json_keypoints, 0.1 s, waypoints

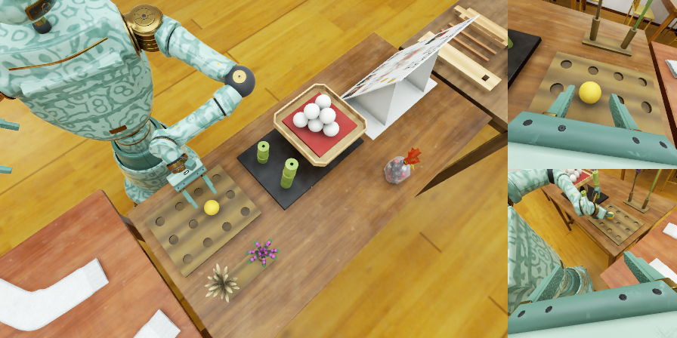R 310 -181 329, 20 71 -68, 97 -25 2, 110. L 536 189 66, 75 20 -64, 26 -97 1, 63. Base. Camera 847 219 945, -35 16 -92, 43 90 0
{"right": {"points": [286.5, -265.9, 409.9, 247.6, -164.3, 327.4, 373.4, -197.1, 330.3]}, "left": {"points": [447.0, 165.6, 142.2, 547.3, 149.2, 66.1, 525.6, 229.4, 65.5]}, "base": [0.0, 0.0, 0.000]}

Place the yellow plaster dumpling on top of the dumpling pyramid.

{"right": {"points": [286.5, -265.6, 409.9, 247.7, -164.0, 327.3, 373.5, -196.8, 330.2]}, "left": {"points": [469.3, 170.3, 100.3, 569.8, 153.7, 24.2, 547.6, 234.8, 23.5]}, "base": [-0.3, -0.3, -0.001]}
